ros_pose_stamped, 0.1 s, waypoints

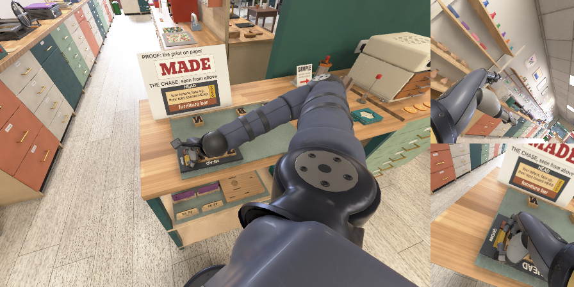R 441 -294 23, 19 28 -94, 83 -56 0, 16, tips 17 25 106, 17 68 107, 6 44 70, -10 40 62, -21 40 56. L 532 252 321, 90 -41 13, -35 -88 -33, 96, tips 15 12 123, 21 -106 124, 4 -106 125, -13 -107 122, -28 -104 102. Base. Head -49 47. Camera 102 -60 542, 45 -52 -73, -76 -65 0
right_pose: {position: {x: 0.4413, y: -0.2938, z: 0.0231}, orientation: {x: -0.869, y: -0.465, z: -0.153, w: 0.079}}
right_gripper: {position: 0.0156}
right_thumb: {thumb_x: 0.0168, thumb_y: 0.0252, thumb_z: 0.1061}
right_index: {index_x: 0.0172, index_y: 0.0680, index_z: 0.1073}
right_middle: {middle_x: 0.0063, middle_y: 0.0436, middle_z: 0.0695}
right_ring: {ring_x: -0.0098, ring_y: 0.0403, ring_z: 0.0620}
right_little: {little_x: -0.0208, little_y: 0.0398, little_z: 0.0558}
left_pose: {position: {x: 0.5316, y: 0.2523, z: 0.3211}, orientation: {x: 0.611, y: -0.246, z: 0.752, w: 0.033}}
left_gripper: {position: 0.0960}
left_thumb: {thumb_x: 0.0150, thumb_y: 0.0120, thumb_z: 0.1231}
left_index: {index_x: 0.0211, index_y: -0.1056, index_z: 0.1242}
left_middle: {middle_x: 0.0040, middle_y: -0.1062, middle_z: 0.1253}
left_ring: {ring_x: -0.0126, ring_y: -0.1069, ring_z: 0.1215}
left_little: {little_x: -0.0282, little_y: -0.1044, little_z: 0.1022}
base: {forward: 0.0000, left: 0.0000, turn_left: 0.000}
head: {pan: -0.858, tilt: 0.819}

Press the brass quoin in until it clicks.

right_pose: {position: {x: 0.4414, y: -0.2925, z: 0.0235}, orientation: {x: -0.869, y: -0.464, z: -0.153, w: 0.083}}
right_gripper: {position: 0.0009}
right_thumb: {thumb_x: 0.0176, thumb_y: 0.0311, thumb_z: 0.1043}
right_index: {index_x: 0.0181, index_y: 0.0606, index_z: 0.1047}
right_middle: {middle_x: 0.0063, middle_y: 0.0436, middle_z: 0.0666}
right_ring: {ring_x: -0.0098, ring_y: 0.0403, ring_z: 0.0591}
right_little: {little_x: -0.0204, little_y: 0.0395, little_z: 0.0545}
left_pose: {position: {x: 0.5324, y: 0.2520, z: 0.3204}, orientation: {x: 0.611, y: -0.246, z: 0.752, w: 0.033}}
base: {forward: 0.0000, left: -0.0001, turn_left: 0.000}
head: {pan: -0.855, tilt: 0.819}
